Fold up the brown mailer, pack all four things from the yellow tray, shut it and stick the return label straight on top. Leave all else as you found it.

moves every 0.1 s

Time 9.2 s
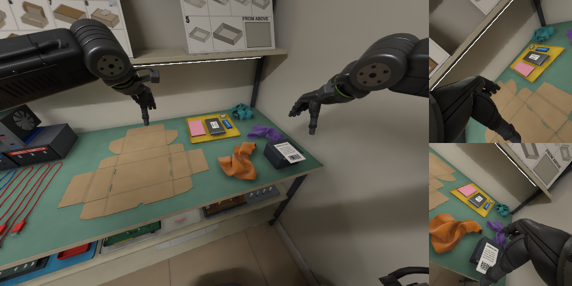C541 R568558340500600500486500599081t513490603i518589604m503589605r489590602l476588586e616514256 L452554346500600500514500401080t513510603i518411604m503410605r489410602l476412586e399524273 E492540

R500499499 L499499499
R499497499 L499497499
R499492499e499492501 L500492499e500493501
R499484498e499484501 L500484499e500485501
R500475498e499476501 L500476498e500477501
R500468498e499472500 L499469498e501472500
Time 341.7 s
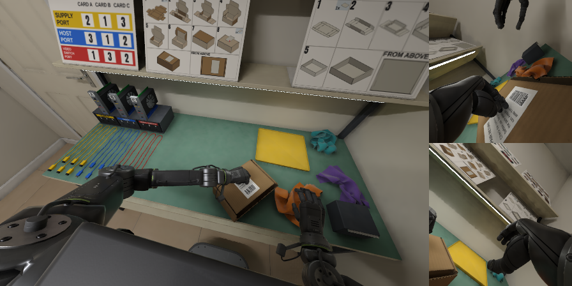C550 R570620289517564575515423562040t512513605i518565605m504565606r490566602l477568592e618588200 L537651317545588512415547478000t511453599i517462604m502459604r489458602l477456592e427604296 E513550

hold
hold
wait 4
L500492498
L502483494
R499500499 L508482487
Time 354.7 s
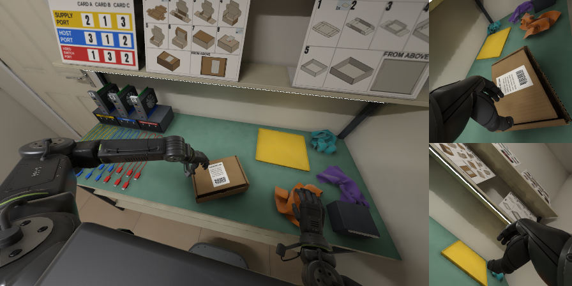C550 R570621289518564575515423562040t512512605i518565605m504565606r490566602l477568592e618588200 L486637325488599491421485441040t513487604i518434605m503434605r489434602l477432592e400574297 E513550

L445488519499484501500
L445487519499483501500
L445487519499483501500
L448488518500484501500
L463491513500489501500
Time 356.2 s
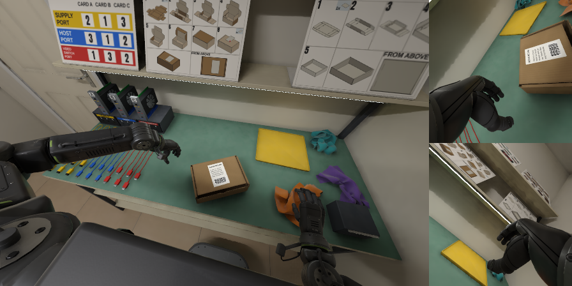C550 R570621289518564575515423562040t512512605i518565605m504565606r490566602l477568592e618588200 L456631336490598486443482420040t513487604i518434605m503434605r489434602l477432592e386563284 E513550

hold
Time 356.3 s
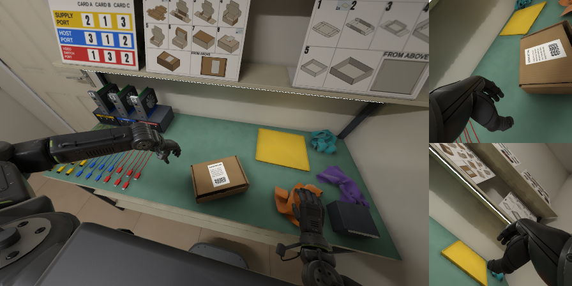C550 R570621289518564575515423562040t512512605i518565605m504565606r490566602l477568592e618588200 L456631336490598486443482420040t513487604i518434605m503434605r489434602l477432592e386563284 E513550

hold
hold
hold
hold
hold
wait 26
done
